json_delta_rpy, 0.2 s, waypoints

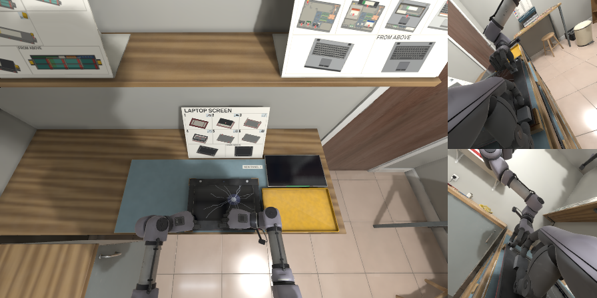R 258 5 54, 1 63 -78, 6 78 63, 9, tips 15 29 108, 22 62 110, 5 45 63, -12 43 56, -28 41 51. L 247 157 36, 0 -7 -100, -19 98 -7, 20, tips 16 -22 108, 23 -70 110, 5 -44 74, -11 -40 66, -27 -38 60. Base. Head 0 64. Camera 222 0 917, 43 0 -90, 0 -100 0

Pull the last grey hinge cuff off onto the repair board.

{"right": {"position": {"x": -0.7, "y": 2.6, "z": -5.0}, "rotation": {"roll": 1.2, "pitch": 0.0, "yaw": 0.3}, "grip": 0.00, "thumb": {"thumb_x": 3.2, "thumb_y": 23.7, "thumb_z": -12.4}, "index": {"index_x": -2.0, "index_y": -24.1, "index_z": -17.1}, "middle": {"middle_x": 0.0, "middle_y": 0.0, "middle_z": 0.1}, "ring": {"ring_x": 0.0, "ring_y": 0.0, "ring_z": 0.1}, "little": {"little_x": 0.0, "little_y": 0.0, "little_z": 0.1}}, "left": {"position": {"x": -0.1, "y": 1.2, "z": 0.3}, "grip": 0.17, "thumb": {"thumb_x": 0.0, "thumb_y": -3.0, "thumb_z": 0.0}, "index": {"index_x": 0.0, "index_y": 4.0, "index_z": 0.0}, "middle": {"middle_x": 0.0, "middle_y": 0.2, "middle_z": 0.8}, "ring": {"ring_x": -0.1, "ring_y": 0.0, "ring_z": 0.1}, "little": {"little_x": 0.0, "little_y": 0.0, "little_z": 0.6}}, "base": {"forward": 0.0, "left": -0.1, "turn_left": 0.0}}
